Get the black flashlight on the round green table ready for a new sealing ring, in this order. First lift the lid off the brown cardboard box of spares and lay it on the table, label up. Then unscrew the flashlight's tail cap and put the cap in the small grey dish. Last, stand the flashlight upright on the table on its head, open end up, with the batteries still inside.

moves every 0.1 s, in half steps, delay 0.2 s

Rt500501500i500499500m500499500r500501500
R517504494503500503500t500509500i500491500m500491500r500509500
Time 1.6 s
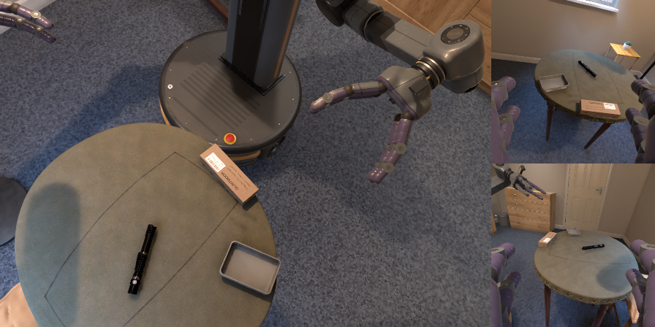C566 R400668378579518441443486419151t522413676i522587676m478587676r478413676e410684502 L566662333428540444434482573151t522588676i522412676m478412676r478588676e585692455

R546512485508502506500t500512500i500488500m500488500r500512500
R573520474511504509500t500511500i500489500m500489500r500511500
R594524467515506512500t500507499i500489499m500489499r500510499
R606528463517506513500t500505500i500489500m500489500r500511500
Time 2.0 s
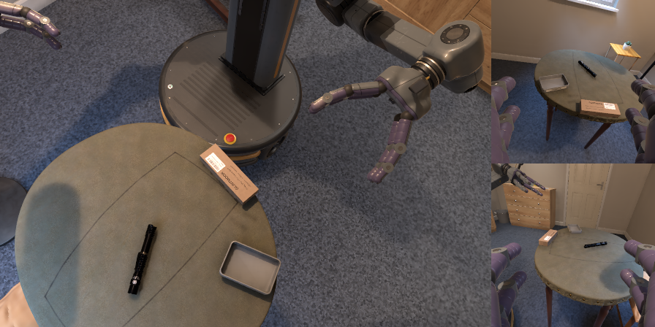C566 R406670376578523441442488419135t522423676i522577676m478577676r478423676e411685502 L566662333428540444434483573151t522588676i522412676m478412676r478588676e585692455

R608528462519506513500t500505500i500489500m500489500r500511500
R608528462519506513500t500506500i500488500m500488500r500512500
R608530462517506513500t500508500i500489500m500489500r500511500
R608528462516506516500t500509500i500489500m500489500r500511500
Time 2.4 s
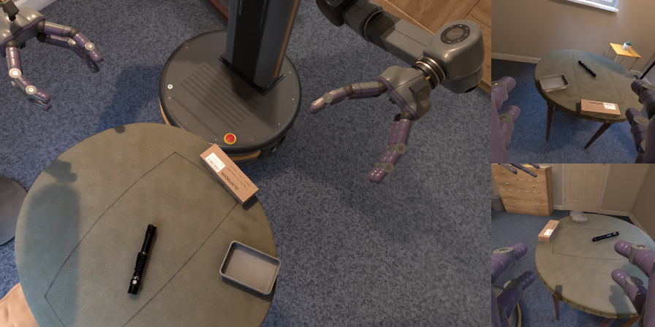C566 R430677368572538442440493420114t522430676i522564676m478564676r478436676e414687503 L566662333428540444434483573151t522588676i522412676m478412676r478588676e585692455

R608528462518508515500t500509500i500489500m500489500r500512500
R608528462517508513500t500509500i500495500m500495500r500505500e524510458
R608530462517508513500t500509500i500495500m500495500r500505500e530510450
R608528462516508516500t500509500
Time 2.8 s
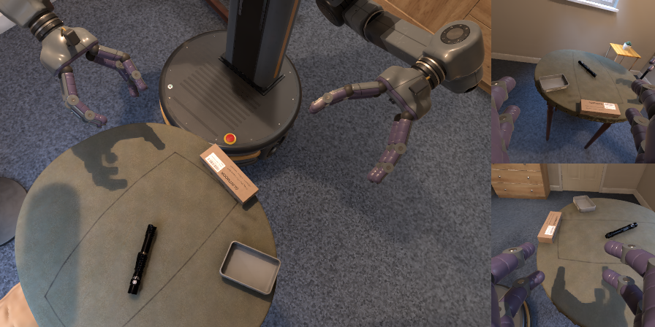C566 R453684359565553445437497422089t522442676i522550676m478550676r478450676e417689498 L566662333428540444434483573151t522588676i522412676m478412676r478588676e585692455

R608528462516508516500t500498500i500497500m500497500r500503500
R608530462518508515500t500506499i500486498m500486498r500514498
R608530462516510516500t500504500i500499500m500499500r500501500
R608530462515510514500t500509499i500492499m500492499r500508499
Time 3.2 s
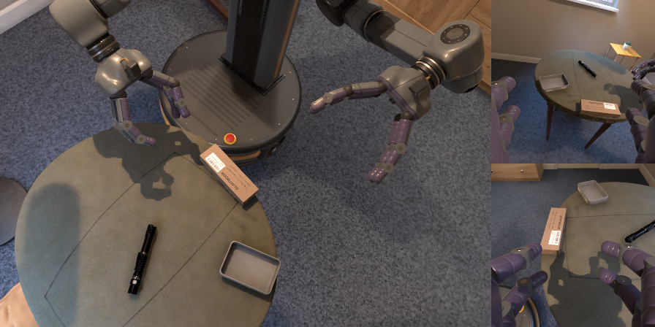C566 R477691351555566449433499426080t522448676i522547676m478547676r478453676e424690485 L566662333428540444434483573151t522588676i522412676m478412676r478588676e585692455

R608530462515510514500t500501501i500506501m500506501r500494501
R596526466513508515500
R580522474510506511500t500498500
R549512482506504506500r500497500
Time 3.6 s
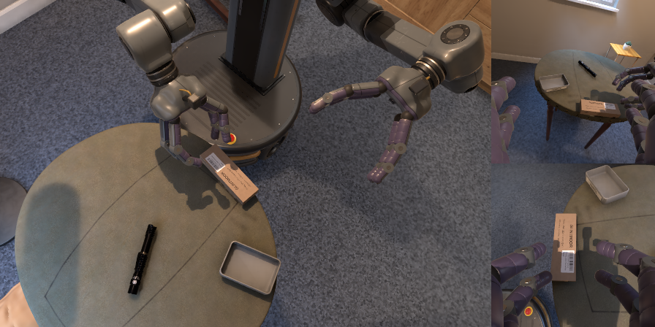C566 R501698343544578455428500430069t522454676i522542676m478542676r478458676e435688468 L566662333428540444434483573151t522588676i522412676m478412676r478588676e585692455

R517506494
hold
R499500503
R500500500500500500500
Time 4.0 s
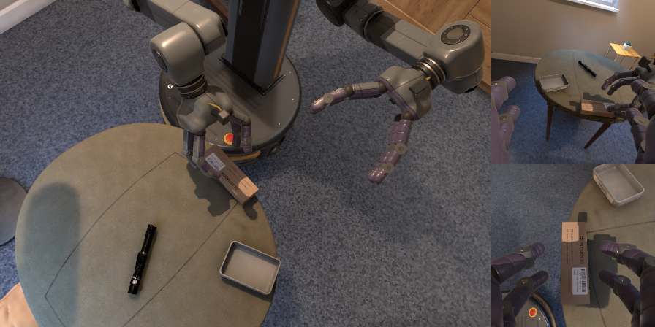C566 R509701340539581457426500432073t522453676i522546676m478546676r478454676e442686460 L566662333428540444434482573151t522588676i522412676m478412676r478588676e585692455

R503508495
R509520489
R516534484
R520544479
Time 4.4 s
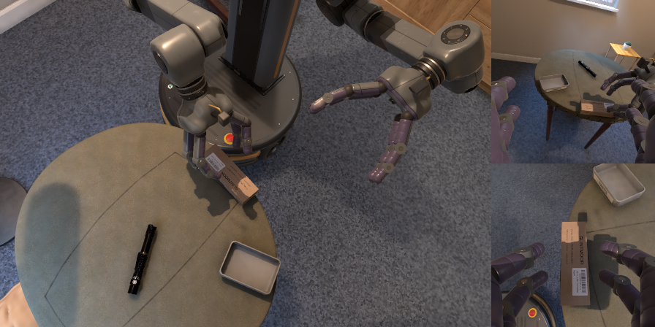C566 R510702339539581457426500432073t522453676i522546676m478546676r478453676e442686460 L566662333428540444434483573151t522588676i522412676m478412676r478588676e585692455

R520542477
R515536482
R509522491
R503508497
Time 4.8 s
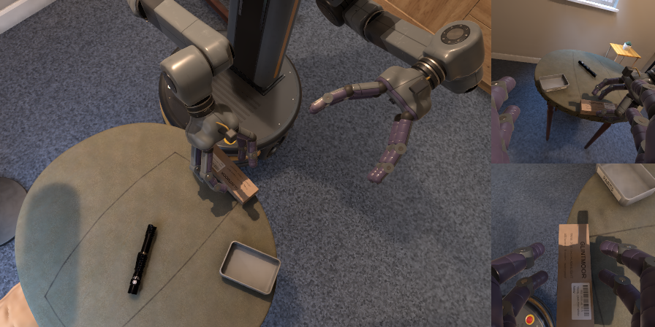C566 R514711334539582458427500432073t522453676i522546676m478546676r478453676e446686458 L566662333428540444434483573151t522588676i522412676m478412676r478588676e585692455

hold
hold
Rt500505500i500495500m500495500r500505500
Rt500512500i500488500m500488500r500512500
Rt500512500i500488500m500488500r500512500
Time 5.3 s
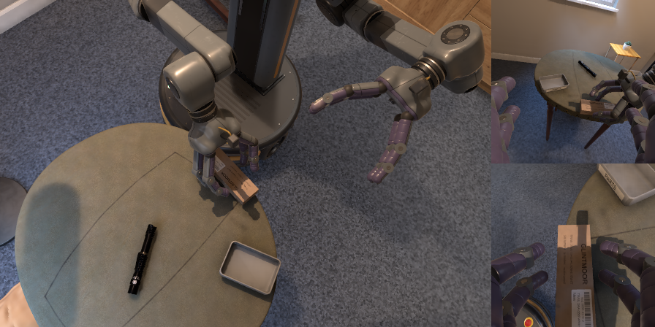C566 R515713334539581457426500432073t522453676i522546676m478546676r478453676e447686458 L566662333428540444434483573151t522588676i522412676m478412676r478588676e585692455

Rt500507500i500494500m500494500r500507500
Rt500504500i500493499m500493499r500506499
Rt500503501i500496500m500496500r500504500
Rt500503500i500494499m500494499r500506499
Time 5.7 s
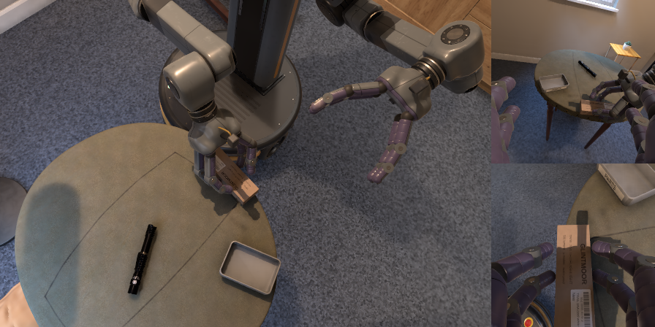C566 R515713334539581457426500432051t522465676i522535676m478535676r478465676e447686458 L566662333428540444434483573151t522588676i522412676m478412676r478588676e585692455

Rt500507498i500489497m500488497r500512497
R500498500t500501500i500501500m500498500r500503500
R500488500i500503501m500498500
R500476500
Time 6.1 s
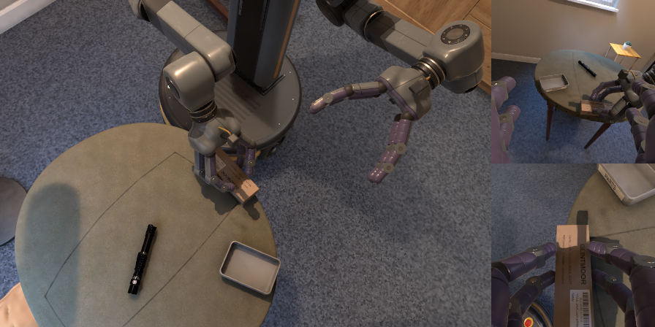C566 R515713334539581457426500432035t522471675i522526674m478532676r478467676e447686458 L566662333428540444434483573151t522588676i522412676m478412676r478588676e585692455

R500464500r500504499
R497460499m500496499r500504499
R492456494
R480458485r500504500e489482478
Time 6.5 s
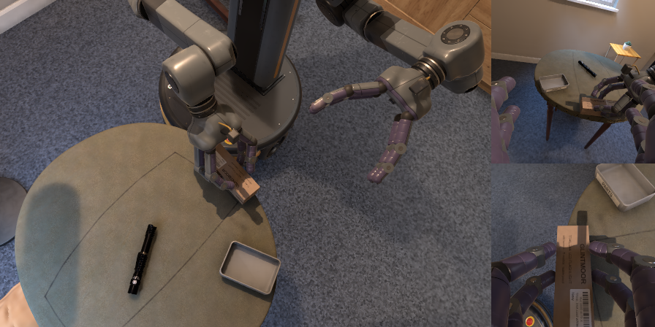C566 R515707333540581457426500432042t522469676i522531676m478533676r478467676e447685457 L566662333428540444434483573151t522588676i522412676m478412676r478588676e585692455

R458474468m500495499r500505499e482478477
R439494455e482476478
R431502451r500506499
R434506454
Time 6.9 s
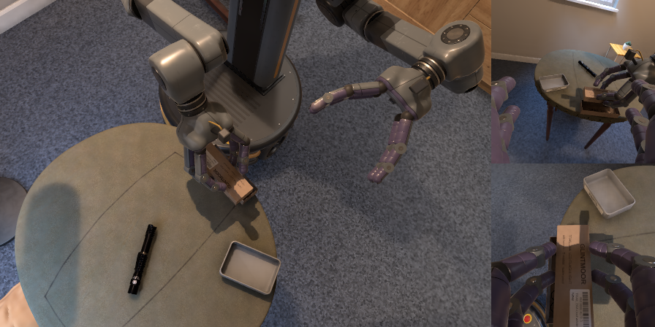C566 R508700328539581457426500432042t522469676i522531676m478533676r478467676e445682453 L566662333428540444434483573151t522588676i522412676m478412676r478588676e585693455

R448520463m500494499r500506499
R464534474
R480542485r500507499
R492544496m500493499
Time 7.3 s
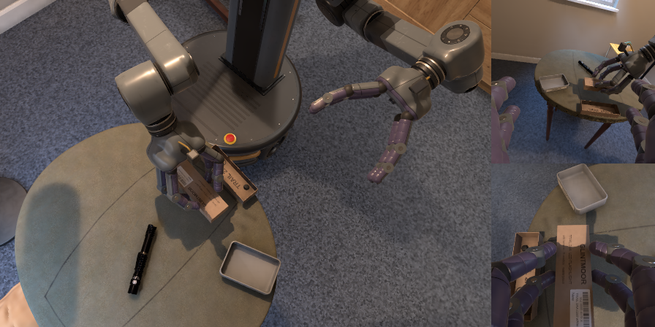C566 R495704319540581458427500432042t522469676i522531676m478533676r478467676e442677448 L566662333428540444434483573151t522588676i522412676m478412676r478588676e585692455

R498538501
R500528500m500492498r500507498
R501514502
R501504502m500492498
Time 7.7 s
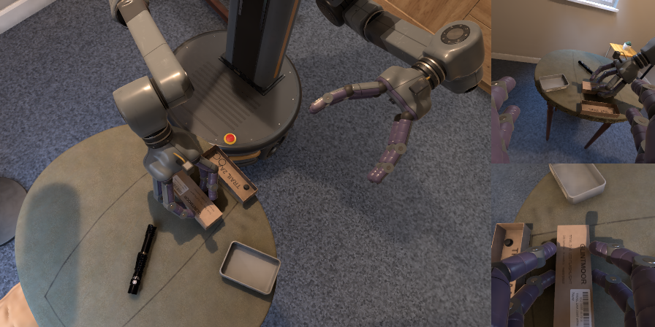C566 R494712318540581457427500432042t522469676i522531676m478533676r478468677e443678449 L566662333428540444434483573151t522588676i522412676m478412676r478588676e585692455

Rr500508498
Rm500491498
Rt500495500i500505500m500496498r500503498 L496502499505498503500t500495500i500505500m500505500r500495500
Rt500488500i500512500m500504499r500495499 L476510491522488510500t500488500i500512500m500512500r500488500
Rm500506499r500493499 L454516483541478516500t500489500i500512500m500512500r500488500
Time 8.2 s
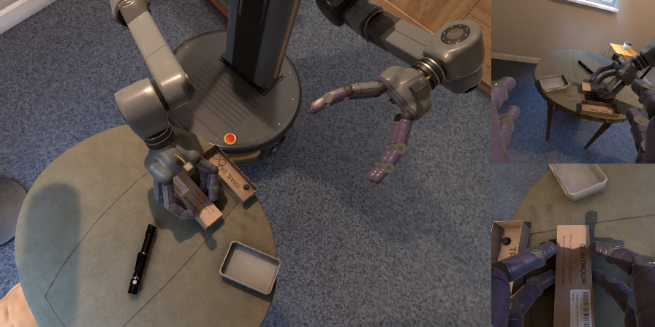C566 R494714318539581457426500432042t522469676i522531676m478533676r478468676e443679450 L566662333428540444434483573151t522588676i522412676m478412676r478588676e585692455

Rm500507499r500492499 L441522480553470520500t500491500i500511500m500511500r500489500
Rm500507500r500494500 L434526478558464523500t500494500i500511500m500511500r500489500e514500479
R499490503m500505501r500496501 L431526477558460523500t500495500i500511500m500511500r500489500e511504469
R496474506 L431526477558458523500t500495500i500511500m500511500r500489500e510506461
